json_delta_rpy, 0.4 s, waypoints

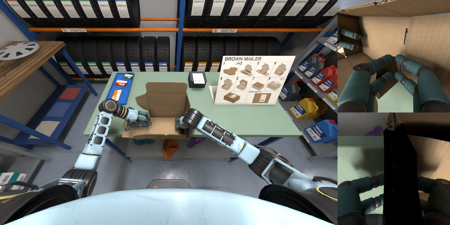R 460 -98 884, 39 0 -92, 0 100 0, 3, tips 19 -9 108, 19 10 108, -19 10 108, -19 -9 108. L 455 128 919, 6 -69 -73, -6 72 -69, 3, tips 19 10 132, 19 -10 131, -19 -8 130, -19 10 131. Base. Head 0 55. Camera 123 2 1489, 57 0 -82, 0 -100 0

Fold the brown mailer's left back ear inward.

{"right": {"position": {"x": 0.9, "y": -1.6, "z": -4.3}, "rotation": {"roll": -0.2, "pitch": -1.1, "yaw": -0.1}, "grip": 0.00, "thumb": {"thumb_x": 0.0, "thumb_y": 9.2, "thumb_z": -7.4}, "index": {"index_x": 0.0, "index_y": -15.9, "index_z": -14.4}, "middle": {"middle_x": 0.0, "middle_y": -15.3, "middle_z": -15.3}, "ring": {"ring_x": 0.0, "ring_y": 15.2, "ring_z": -13.4}}, "left": {"position": {"x": 19.5, "y": -45.4, "z": 1.1}, "rotation": {"roll": -0.6, "pitch": 0.1, "yaw": 4.2}, "grip": 0.04, "thumb": {"thumb_x": -0.3, "thumb_y": 0.6, "thumb_z": -0.6}, "index": {"index_x": 0.0, "index_y": -0.6, "index_z": -0.4}, "middle": {"middle_x": 0.0, "middle_y": -2.8, "middle_z": 2.0}, "ring": {"ring_x": 0.0, "ring_y": -0.3, "ring_z": 0.2}}, "base": {"forward": -0.1, "left": 0.2, "turn_left": 0.0}}
